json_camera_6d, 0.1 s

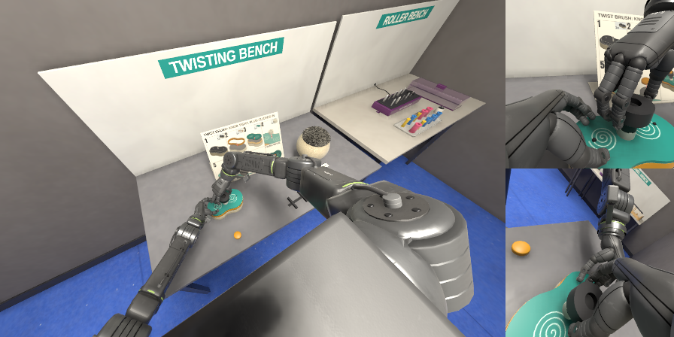R -132 133 771, 1 61 80, -71 56 -42, 55, tips 12 5 104, 20 73 106, 5 73 105, -8 33 54, -18 33 49. L -179 174 782, 55 8 83, 54 72 -43, 42, tips 14 -12 104, 20 -67 105, 5 -66 105, -8 -34 56, -17 -33 50. Base. Head -31 52. Camera 790, 0 -62 -79
{"right": {"position": [-0.132, 0.133, 0.771], "rotation": [0.704, 0.561, -0.436, -0.710, 0.565, -0.421], "gripper": 0.055, "thumb": [0.012, 0.005, 0.104], "index": [0.020, 0.073, 0.106], "middle": [0.005, 0.073, 0.105], "ring": [-0.008, 0.033, 0.054], "little": [-0.018, 0.033, 0.049]}, "left": {"position": [-0.179, 0.174, 0.782], "rotation": [0.633, -0.688, -0.354, 0.541, 0.721, -0.433], "gripper": 0.042, "thumb": [0.014, -0.012, 0.104], "index": [0.020, -0.067, 0.105], "middle": [0.005, -0.066, 0.105], "ring": [-0.008, -0.034, 0.056], "little": [-0.017, -0.033, 0.050]}, "base": [0.000, 0.000, 0.000], "head": [-0.546, 0.907]}

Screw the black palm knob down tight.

{"right": {"position": [-0.134, 0.131, 0.769], "rotation": [0.848, 0.419, -0.326, -0.531, 0.665, -0.525], "gripper": 0.055, "thumb": [0.012, 0.005, 0.104], "index": [0.021, 0.072, 0.106], "middle": [0.005, 0.074, 0.106], "ring": [-0.008, 0.034, 0.055], "little": [-0.018, 0.033, 0.050]}, "left": {"position": [-0.179, 0.180, 0.788], "rotation": [0.638, -0.689, -0.345, 0.540, 0.719, -0.437], "gripper": 0.041, "thumb": [0.002, -0.012, 0.103], "index": [0.020, -0.067, 0.105], "middle": [0.004, -0.065, 0.105], "ring": [-0.009, -0.034, 0.056], "little": [-0.017, -0.033, 0.050]}, "base": [0.000, 0.000, 0.000], "head": [-0.545, 0.907]}
